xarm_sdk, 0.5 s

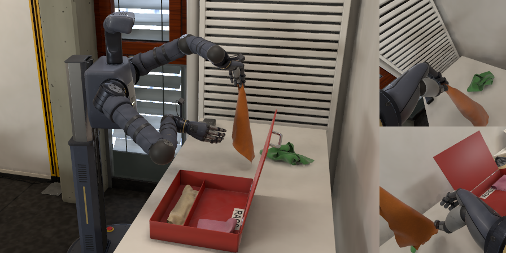R 515 -115 1012, 85 42 -32, 48 -86 17, 43, tips 15 18 124, 21 76 125, 4 76 125, -13 76 122, -28 78 109. L 603 -12 1190, 27 15 -95, -47 -84 -27, 0, tips 15 -42 125, 22 -53 126, 4 -52 126, -12 -47 122, -28 -49 110. Base. Camera 482 -1882 1747, -5 92 -38, 100 6 0
right.set_servo_cartesian([514.6, -115.3, 1012.0, 151.9, -68.9, 55.7])
right.set_gripper_position(378)
right.move_thumb(14.9, 17.9, 124.4)
right.move_index(21.0, 75.7, 125.0)
right.move_middle(4.2, 75.6, 125.1)
right.move_ring(-12.8, 75.5, 121.5)
right.move_little(-27.6, 77.5, 109.4)
left.set_servo_cartesian([602.6, -11.6, 1190.1, -164.2, -8.6, -31.9])
left.set_gripper_position(0)
left.move_thumb(15.3, -42.0, 125.2)
left.move_index(22.5, -52.7, 126.4)
left.move_middle(4.4, -51.6, 125.9)
left.move_ring(-12.5, -46.7, 122.0)
left.move_little(-27.9, -49.4, 109.6)
base.move(0.0, 0.0, 0.0)

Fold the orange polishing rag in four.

right.set_servo_cartesian([515.3, -112.1, 996.6, 153.7, -72.1, 50.0])
right.set_gripper_position(380)
right.move_thumb(14.8, 17.5, 124.5)
right.move_index(20.8, 76.3, 125.0)
right.move_middle(4.2, 75.9, 124.9)
right.move_ring(-12.9, 75.7, 121.6)
right.move_little(-27.4, 77.4, 109.4)
left.set_servo_cartesian([602.0, -15.5, 1190.3, -164.3, -8.2, -27.3])
left.move_thumb(17.1, -65.0, 115.5)
left.move_index(19.9, -38.2, 120.4)
left.move_middle(4.8, -44.5, 122.4)
